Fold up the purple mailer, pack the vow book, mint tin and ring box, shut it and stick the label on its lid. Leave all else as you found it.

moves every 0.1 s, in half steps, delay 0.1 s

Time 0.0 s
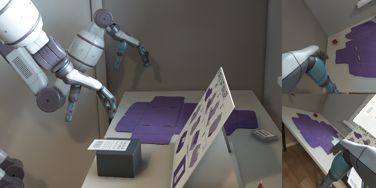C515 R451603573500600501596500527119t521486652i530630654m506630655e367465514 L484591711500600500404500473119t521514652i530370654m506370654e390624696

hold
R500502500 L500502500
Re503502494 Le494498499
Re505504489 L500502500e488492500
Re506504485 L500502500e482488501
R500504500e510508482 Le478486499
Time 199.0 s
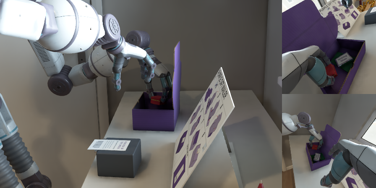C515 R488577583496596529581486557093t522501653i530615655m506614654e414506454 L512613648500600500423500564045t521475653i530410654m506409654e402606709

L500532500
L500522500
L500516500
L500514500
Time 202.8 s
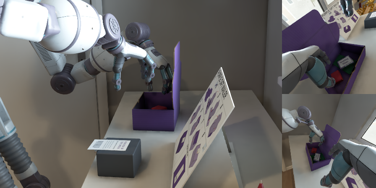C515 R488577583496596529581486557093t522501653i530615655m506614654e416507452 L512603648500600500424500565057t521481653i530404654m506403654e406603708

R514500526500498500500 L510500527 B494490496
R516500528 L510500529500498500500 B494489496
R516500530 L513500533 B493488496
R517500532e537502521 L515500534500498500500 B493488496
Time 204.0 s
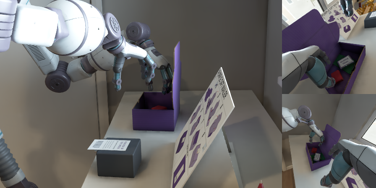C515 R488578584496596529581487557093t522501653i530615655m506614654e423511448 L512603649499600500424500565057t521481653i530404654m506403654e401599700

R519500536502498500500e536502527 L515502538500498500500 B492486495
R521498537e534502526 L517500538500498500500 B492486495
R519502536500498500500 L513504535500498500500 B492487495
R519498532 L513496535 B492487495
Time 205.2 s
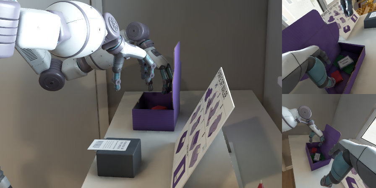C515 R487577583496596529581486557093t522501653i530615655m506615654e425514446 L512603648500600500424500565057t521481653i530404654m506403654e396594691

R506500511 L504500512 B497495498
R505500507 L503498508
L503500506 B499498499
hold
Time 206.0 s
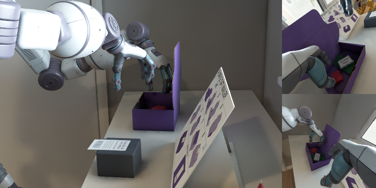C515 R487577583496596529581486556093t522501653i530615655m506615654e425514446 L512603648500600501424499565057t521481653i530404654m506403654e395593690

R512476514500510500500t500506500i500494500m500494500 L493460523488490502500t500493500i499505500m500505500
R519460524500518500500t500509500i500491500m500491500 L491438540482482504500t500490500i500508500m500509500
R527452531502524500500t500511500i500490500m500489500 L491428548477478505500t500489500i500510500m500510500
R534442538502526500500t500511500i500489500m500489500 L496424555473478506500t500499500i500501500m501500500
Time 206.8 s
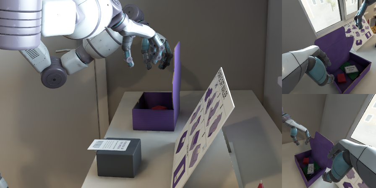C515 R498560594504595531594486532056t522519653i530595655m506595654e435512458 L511580664497596472411510543035t522468653i530414654m506413654e396592692

R547452546502526498500t500509500i500489500m500490500 L530470552473478510500t500495499m500501500
R549458548502528498500t500510500i500495500m500495500e544484571 L539476547473478512500t500499500i500501500m500501500
R552464551502528498500t500499500i500499500m500499500e543484575 L545482544475478512500t500499500i500501500m500501500
R554472553504528497500t500503499i500496499m500498499e541490577 L554486539475478512500t500495499i500504499m500503499
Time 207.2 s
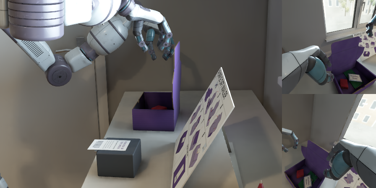C515 R508550604511594531598485512032t522530653i530583655m506583654e445509472 L517573674496588452404510526027t522465653i530418654m506417654e402589692

R554484551504528497500t499501500i500498500m500499500e537498578 L559490532475478512500t500501500i500501500m500501500
R549498548504524497500t500501500i500499500m500501500e531506574 L564492523477478511500i500499500
R545502544503522495500t500505499i500498499m500499500e524508567 L565490519479480511500
R531508532504516497500t500501500i500501500m500499500e515508550 L552494511485484508500
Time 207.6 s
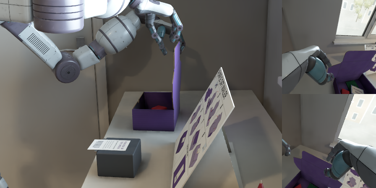C515 R520546615518593531598484492029t521532653i530581654m506582654e453508488 L529570681497577436400504509026t521465653i530419654m506418654e412585690

R517508520502510498500t500502500i500499500m500499500 L533498505491490505500
R507504507t500506499i500497500m500499500 L514498502
R502502500500502498500t501512497i500492498m500497499 L504500499500498500500
Rt500499500i500502500m500500501
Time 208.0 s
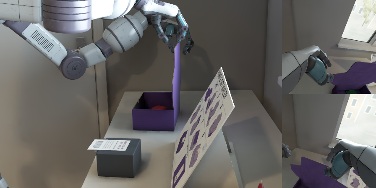C515 R525547620521593531597483483025t522535653i530579654m506581654e455510496 L537569682498570429400499501028t521466653i530418654m506418654e418582688

Rt499495501
R500504502m500502501 L500500500
R505512503i500502501
R507522507
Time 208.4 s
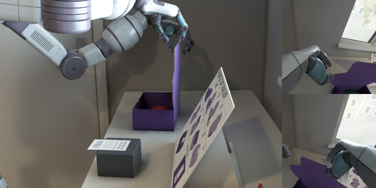C515 R525547620522593531597483483025t521535653i530581654m506581655e455510496 L537569682499571429400499501028t521466653i530418654m506418654e417582688

R510530511
R510536513
R510538513e502516514
R510538513
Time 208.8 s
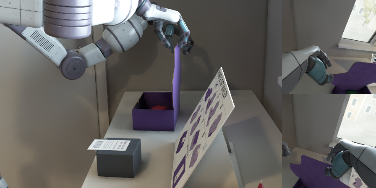C515 R527553622522593531597483483027t521535653i530581655m506582655e455514499 L537569682499571429400499501028t521466653i530418654m506418654e417582688

R508530511
R505526507
R503514504
hold
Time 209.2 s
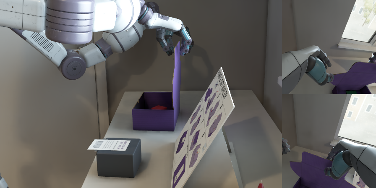C515 R529560624522593531597483483027t521535653i530581655m506582655e455517501 L537569682499571429400499501028t521466653i530418654m506418654e417582688

hold
Rt500501501i500498500m500497500
Rt500504501i500494500m500494500
Rt500505500
Rt500506500i500494500m500494500
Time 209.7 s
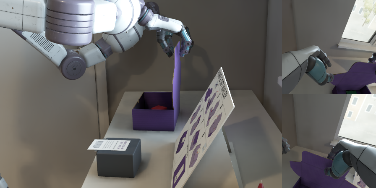C515 R529561624522593531597483483023t521535654i530579655m506579655e455518501 L537569682499571429400499501028t521466653i530418654m506418654e417582688

Rt500506500i500494500m500494500
Rt500505500i500494500m500494500
Rt500505500i500494500m500494500
Rt500505500i500494500m500494500
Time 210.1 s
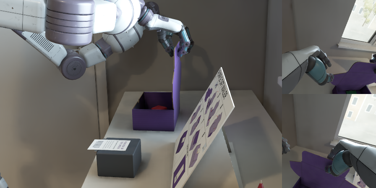C515 R529561624522593531597483483008t521543654i530571655m506571655e455518501 L537569682499571429400499501028t521466653i530418654m506418654e417582688

Rt500505500i500494500m500495500
Rt500506499i500497499m500497499
Rt500506498i500495498
Rt501511496i499493497m500497498
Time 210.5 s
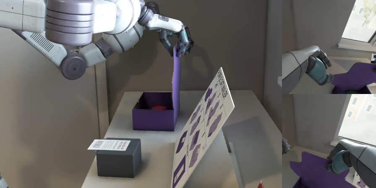C515 R529561624522593531597483483000t521546654i530567656m506566655e455517501 L537569682499571429400499501028t521466653i530418654m506418654e417582688

Rt501514495i499489496m500495497
R492500503499500494500
R482502504498498486500t501514495i500489496m500495497
R478502503495498477500m501495498e497506494
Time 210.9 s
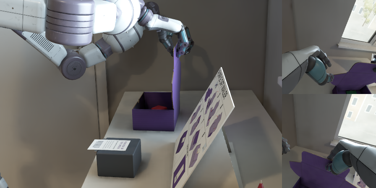C515 R528561625523592530597481483000t521547653i529566655m506566654e455518501 L537569682499571429400499501028t521466653i530418654m506418654e417582688

R482504503494500469500e498506498
R482504504493500465500e498512500
R480506505493500465500e496518503
R478508505495500466500e497520506
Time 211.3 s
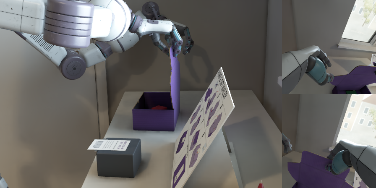C515 R525561625542586527591460485000t522547653i530567655m506565655e454520501 L537569682499571429400499501028t521466653i530418654m506418654e417582688

R478510505495500466500e497520508
R477512505493500465500e497522510
R477514505493500465500e498522514
R477516505493500465500e498524516
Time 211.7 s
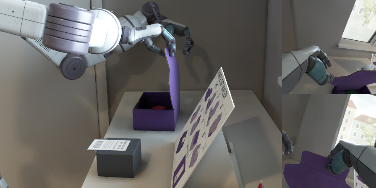C515 R521562626563574524578438487000t522548653i530567655m506565654e454524502 L537569682499571429400499501028t521466653i530418654m506418654e417582688

R478520505493500465500e499526518
R480524505493500465500e497526521
R480528505493500465500e497526525
R482534504493500465500e498528527
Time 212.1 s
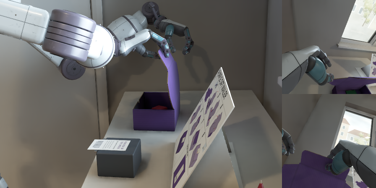C515 R516564627580556522559420490000t522548653i530568655m506565655e453529505 L537569682499571429400499501028t521466653i530418654m506418654e417582688

R488540502493502467500
R492540503494502471500e487548520
R498540500495500478500t500512496i499487495e479558509
R502532500496500486500e480550501
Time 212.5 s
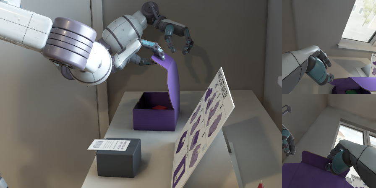C515 R512568627591536520538408493000t522549652i530567655m506567655e452536510 L537569682499571429400499501028t521466653i530418654m506418654e417582688

R504524499497500492500e486536500
Re492520499
hold
hold
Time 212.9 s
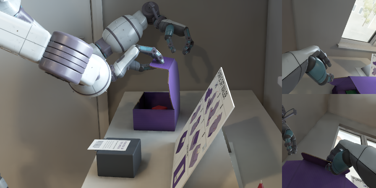C515 R512572628594529519530405495000t521548653i530566655m506567655e449543510 L537569682499571429400499501028t521466653i530418654m506418654e417582688

R502512500t501507498i500495498m500496498
R500516500t500501500i500501500m500499500
R500518500498502500500t500499500m500501500
R500516502
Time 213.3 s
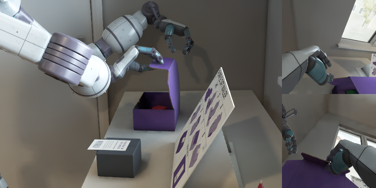C515 R511573628594529519530405495000t521547653i530567655m506568655e449544510 L537569682499571429400499501028t521466653i530418654m506418654e417582688

R500516502500500500500t500499500i500500499m500500499
R500516502i500500499
R500516500t500495500i500504499m500503499
R500516502t500492500i500509499m500507499e490522497
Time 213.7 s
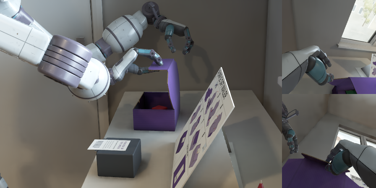C515 R510575628594527519529404495004t521546653i530569655m506572656e448546511 L537569682499571429400499501028t521466653i530418654m506418654e417582688

R500516502t500489500i499513499m500510498e483530496
R498516500500500500500t500488500i499515499m500512498e483530496
R498514500t501488500i499516499m500513498
R498516500i499513499m500510499
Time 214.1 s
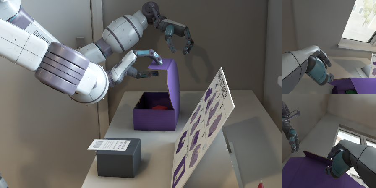C515 R509577629594527519529404495029t521535653i530584654m506585654e445551511 L537569682499571429400499501028t521466653i530418654m506418654e417582688

R498514502t500496500
R498514502498502500500t500499500i500502500m501500500
R498516500i500498500m501496500
R498518500500500500500i501496501m501494500
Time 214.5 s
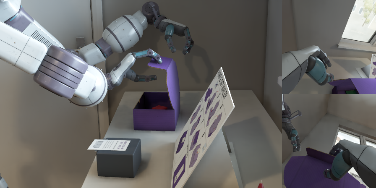C515 R508579629595527519528404495050t521527653i529597653m506597653e444553511 L537569682499571429400499501028t521466653i530418654m506418654e417582688

R500520502500500502500i501494501m500492500
R502522502501500504500i501494501m500491500
R504522501499500506500i500494500m500490500
R508526499499500510500i500495500m500489499
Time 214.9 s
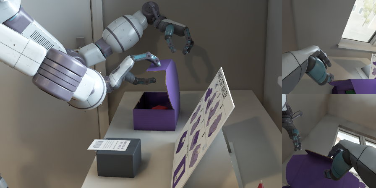C515 R507582629595526519528404495046t521527653i530593654m506595654e443555512 L537569682499571429400499501028t521466653i530418654m506418654e417582688

R512526498502500512500m500488499e498504500
R514528498502500512500m500486498e500502500
R516526498501500510500m500485497
R516522496501500510500i500501500
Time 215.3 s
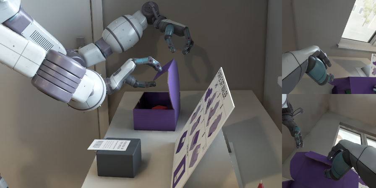C515 R508586629593531519533406494041t521527653i530588654m506591655e443556512 L537569682499571429400499501028t521466653i530418654m506418654e417582688

R511514494
Rm500497499
Rm500499500
Rm500501500
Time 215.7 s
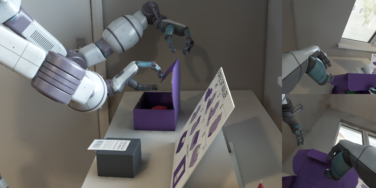C515 R509589629592535520536407494037t521528653i530589654m506582653e442557512 L537569682499571429400499501028t521466653i530418654m506418654e418582688

R502500500t500502500i500499500m500499501 L500502500t500502500i500498500m500498500
R492488501499502496500t500504500i500496500m500501501 L493510495500498498500
R478472505499500492500 L486518488m500498500
R461460508t500502500i499500500e506488499 L486524484500498498500
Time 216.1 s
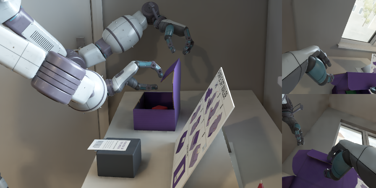C515 R509588629592534519535407494036t522529653i530587654m506583654e442556512 L537569682500571429400500500031t521467653i530416654m506417654e417583688

R447450509500500502500t500505499i500499500m500497500e507486495 L489524481499498496500
R431446512502500514500e490512487 L495526478
R424446507506500525500t500505499i500497499m500498499e475534477 L498528474
R449440481514500528500t500497501i500499500m500502500e480518458 L501520476
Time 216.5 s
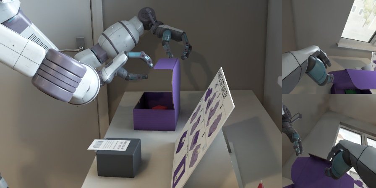C515 R497578631591536519538408494029t522534653i530585654m506582654e442556510 L535575678502571429400502499032t521468653i530416654m506416654e412588684

R483440452520498529500e487494439 L501522476
R511452434522496529500e487482421 L501528476
R524458428522496527500e484478413 L503526475
R528470427522496527500e480480414 L501520480
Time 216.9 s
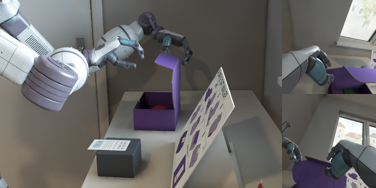C515 R491566623581553526558420484032t522532653i530584654m506584654e439556497 L535580673502571429400502499032t521468653i530416654m506416654e410591681

R530478429524496529500e476480415 L500514486
R533486431522496529500e472478419 L499508492
R533492431522496529500e471476421
R535500432522498529500e467476426
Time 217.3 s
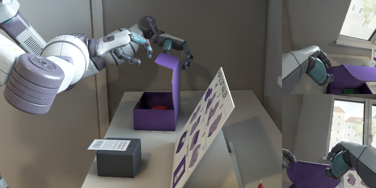C515 R497561608567564538574438474032t522532654i530584654m506584654e434552479 L535583669502571429400502499032t521468653i530416654m506416654e409592679

R537506436520498529500e468476432
R540510438520496529500e471474437
R540516440521496531500e472476441
R541516444521496531500e475474449
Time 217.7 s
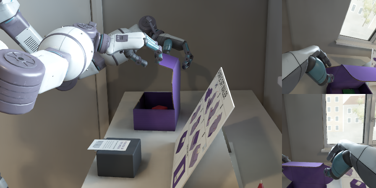C515 R505563595551570551586461468032t522532654i530584654m506584654e427546464 L535583669502571429400502499032t521468653i530416654m506416654e409592679

R541516448518498530500e478470457
R542524452518498530500e483474466
R541524460518498528500e488478475
R534528483513498520500e499492494
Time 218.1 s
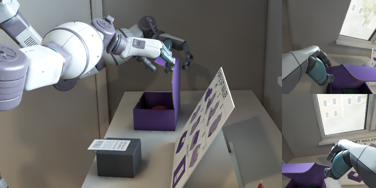C515 R513567584533571562593487466032t522532654i530584654m506584654e422541454 L535583669502571429400502499032t521468653i530416654m506416654e409592679

R525532507506498511500e508506513
R516538526e514518526
R515536532e514522530
R513536535e515524532
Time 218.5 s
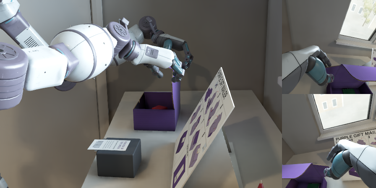C515 R518574584524571567594499467032t522532654i530584654m506584654e423541456 L535583669502571429400502499032t521468653i530416654m506416654e409592679

R512534531e513524533
R510532529e510522529
R507526523e510518525
R504516514
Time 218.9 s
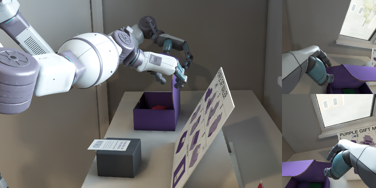C515 R521581591524571567594499467032t522532654i530584654m506584654e426546463 L535583669502571429400502499032t521468653i530416654m506416654e409592679

hold
hold
hold
Rt500503500i500499500m500499500 Lt500499500m500502500
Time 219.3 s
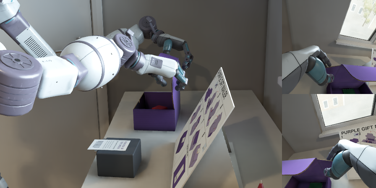C515 R521583593525571566594498467032t522532654i530584654m506584654e427547464 L535583669502571429400502499032t521468653i530416654m506416654e409592679

Rt500506500i500496500m500495500 Lt500495500i500504500m500505500
Rt500506500
Rt500505500i500496500m500495500 Li500504500m500505500
Rt500505500i500496500m500495500 Lt500497500i500504500m500505500
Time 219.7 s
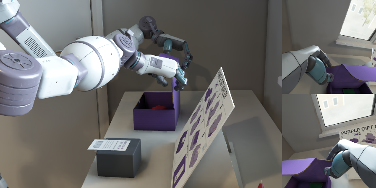C515 R521583593525571566594498467024t522536654i530581654m506580654e427547464 L535583669502571429400502499025t521464653i530419654m506420654e409592679

Rt500505500i500496500m500495500 Lt500497500i500504500m500505500
Rt499505500i500496500m500495500 Lt500497500i500504500m500505500
Rt499505500i500496500m500495500 Lt500496500i500504500m500505500
Rt500505500i500496500m500495500 Li500504500m500505500
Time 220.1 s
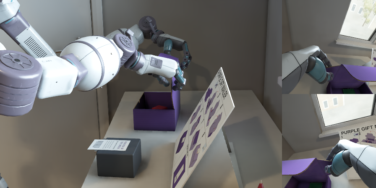C515 R521583593525571566594498467013t522542654i530576654m506574655e427547464 L535583669502571429400502499016t522461653i530423654m506425655e409592679

Rt500505500i500496500m500495500 Lt500496500i500504500m500506500
Rt500505500i500496500m500495500 Lt500496500i500504500m500500499
Rt500501499i500495500m500500499 Lt500496500i500504500
Rt500500499i500495500 Lt500496500i500505500m500498500
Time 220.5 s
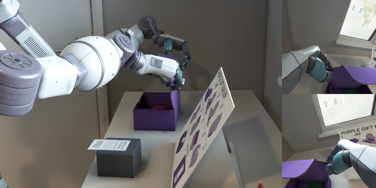C515 R521583593525571566594498467004t521547654i530572654m506570655e427547464 L535583669502571429400502499007t522456653i530428654m506431655e409592679

Ri500495500 Lt500496500i500505500
Rt500503500i500499500m500499500 Lt500496500i500505500
Rt501508498i500497498m500497499 Lt499500500i500501500
Rt501514496i500494497m500495499 Lt500496498i500503498m500502499
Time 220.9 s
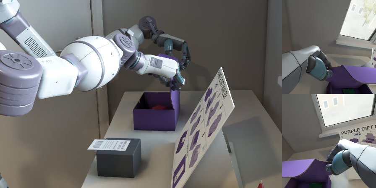C515 R521583593525571566594498467002t521546653i530567655m506571654e427547464 L535583669502571429400502499002t522453653i530433655m506428655e409592679

Rt501514495i500492497m500495498 Lt501490496i500507497m500504498
R500500500500502500500m500495498 Lt501486495i500509496m500505498
R498500502500512500500m500494497 L500500500500498500500t501488496
R496500503500522502500 L500500500500494502500
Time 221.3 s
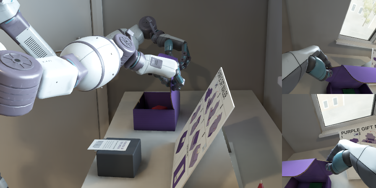C515 R521583593525571566594498466000t521549653i530567654m506570654e427548465 L535583669502571429400502499000t522451652i530433654m506430654e409593679

R492500503502528502500 L496500501500488502500i499508497
R492498503502528500500e504526532 L494500501500482500500
R491500505500528500500e509522533 L490500501500472500500
R491500505500528500500e509522537 L488500500498466500500
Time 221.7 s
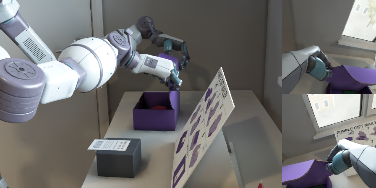C515 R521583593536570562587499450000t521549653i530566654m506570654e427553470 L535583669507571430400501491000t522451652i530434654m506430654e407595677

R487502506500528500500e508526541 L486502498498464500500
R487502508498530498500e508526545 L484500498500464498500
R485502510498532498500e511528553 L479502497500464498500
R482502513500532498500e512528555 L477504495500464500500
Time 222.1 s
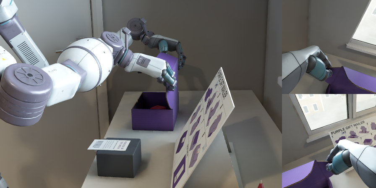C515 R519583594548570553574499433000t520549653i530566654m506571655e429558478 L532583669526570434406501465000t521451652i530434654m505429655e398602669

R478504515500532498500e510528559 L473504494498464500500e453528456
R476504519500530498500t504513496i499494498m501491497e509526563 L470506490498466498500e444524476
R475506526500524498500e506524558 L468506486499474496500t503489497m501507497e439518496
R474508530500516498500e505520550 L467508480500482498500e443514508
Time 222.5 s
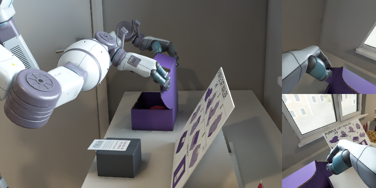C515 R515583596560569541557498418000t520549653i530566654m506572655e431564490 L528583669543569442419502442000t521451652i530434654m505428655e388608661

R481508535500508498500e506514542 L470508476498492498500e456510500
R487508536 L475508469e469510492
R495506537t501513496i500491496m500497498 L485506464m500502498e475504508
R501506538500498500500 L490508461500502500500m499500500e475500524
